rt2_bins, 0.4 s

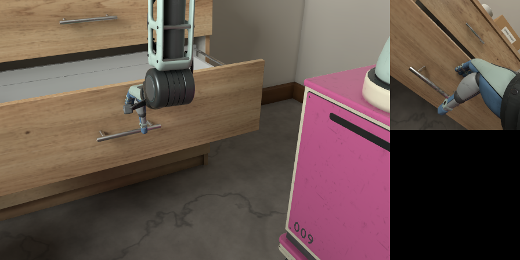R 684 -483 138, 2 -39 -92, 3 -92 39, 81, tips 13 -10 103, 18 89 104, 3 90 105, -11 90 102, -24 88 86. Camera 935 338 548, -40 -79 -47, -89 45 0

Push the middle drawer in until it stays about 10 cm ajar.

0 128 98 128 126 127 128 0 128 128 128 128 129 128 128 129 128 128 129 128 128 128 128
